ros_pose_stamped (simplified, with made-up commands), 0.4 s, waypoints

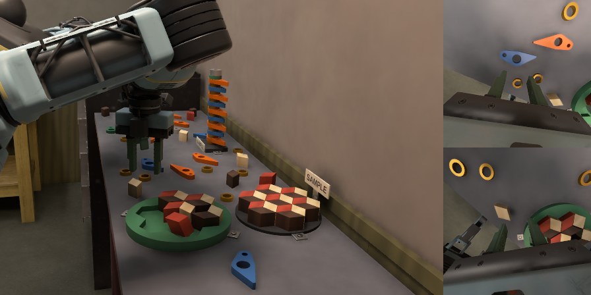R 370 67 76, 0 0 -100, 88 -47 0, 43. L 384 253 75, 7 1 -100, 26 -97 0, 43. Base. Camera 245 -817 401, 30 91 -30, 95 -30 5
right_pose: {position: {x: 0.3703, y: 0.0671, z: 0.0764}, orientation: {x: 0.857, y: 0.516, z: -0.001, w: 0.001}}
right_gripper: {position: 0.0432}
left_pose: {position: {x: 0.3839, y: 0.2533, z: 0.0752}, orientation: {x: -0.991, y: -0.129, z: -0.034, w: 0.002}}
left_gripper: {position: 0.0431}
base: {forward: 0.0000, left: 0.0000, turn_left: 0.000}

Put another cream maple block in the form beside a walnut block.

right_pose: {position: {x: 0.3521, y: 0.0949, z: 0.0596}, orientation: {x: 0.857, y: 0.516, z: 0.000, w: -0.001}}
left_pose: {position: {x: 0.3752, y: 0.3562, z: 0.0754}, orientation: {x: -0.983, y: -0.177, z: -0.043, w: 0.010}}
